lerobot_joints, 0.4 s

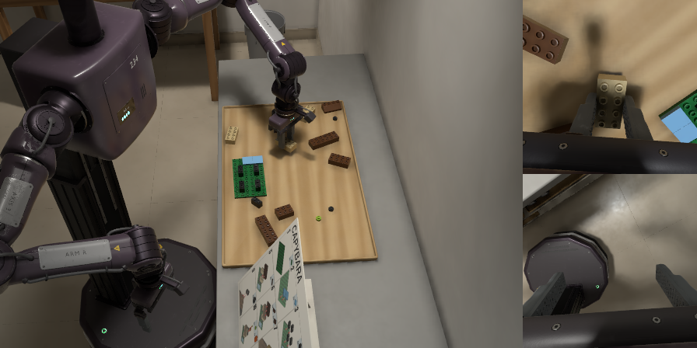R joints 52 77 -83 124 -69 -23 132, 306 -297 69, 0 0 -100, 0 -100 0, 110. L joints 75 73 -107 102 -61 -10 -83, 388 375 45, 0 0 -100, -35 -94 0, 31. Torso joints 781. Base. Camera 824 -846 1286, -27 63 -73, 93 37 -3
{"right_j1.pos": 52.3, "right_j2.pos": 77.0, "right_j3.pos": -83.0, "right_j4.pos": 123.8, "right_j5.pos": -68.7, "right_j6.pos": -22.9, "right_j7.pos": 132.0, "right_grip.pos": 100, "left_j1.pos": 75.5, "left_j2.pos": 73.0, "left_j3.pos": -106.6, "left_j4.pos": 102.4, "left_j5.pos": -60.5, "left_j6.pos": -10.5, "left_j7.pos": -83.2, "left_grip.pos": 28, "t1.pos": 780.8, "forward.pos": 0.0, "left.pos": 0.0, "turn_left.pos": 0.0}

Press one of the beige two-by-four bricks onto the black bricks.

{"right_j1.pos": 52.3, "right_j2.pos": 77.1, "right_j3.pos": -82.9, "right_j4.pos": 123.9, "right_j5.pos": -68.8, "right_j6.pos": -22.8, "right_j7.pos": 132.0, "right_grip.pos": 100, "left_j1.pos": 77.3, "left_j2.pos": 68.3, "left_j3.pos": -105.7, "left_j4.pos": 112.9, "left_j5.pos": -65.8, "left_j6.pos": -14.9, "left_j7.pos": -52.6, "left_grip.pos": 0, "t1.pos": 780.3, "forward.pos": 0.0, "left.pos": -0.1, "turn_left.pos": 0.0}
